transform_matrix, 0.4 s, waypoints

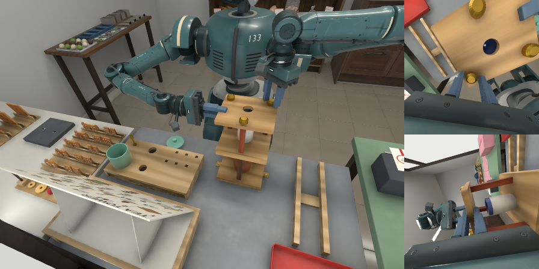R 354 13 1018, 1 100 0, 0 0 -100, 12. L 289 149 1041, 0 -1 -100, -65 -76 0, 35. Base. Camera 851 144 1418, -66 -28 -69, -32 94 -7
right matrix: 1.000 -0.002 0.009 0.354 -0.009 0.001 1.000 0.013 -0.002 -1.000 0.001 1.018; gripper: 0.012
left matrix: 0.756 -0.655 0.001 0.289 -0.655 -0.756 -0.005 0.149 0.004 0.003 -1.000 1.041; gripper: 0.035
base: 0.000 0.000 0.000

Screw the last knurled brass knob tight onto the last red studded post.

right matrix: 1.000 -0.010 0.008 0.354 -0.008 -0.007 1.000 0.013 -0.010 -1.000 -0.008 1.017; gripper: 0.000
left matrix: 0.971 0.239 0.005 0.289 0.239 -0.971 0.000 0.149 0.005 0.001 -1.000 1.041
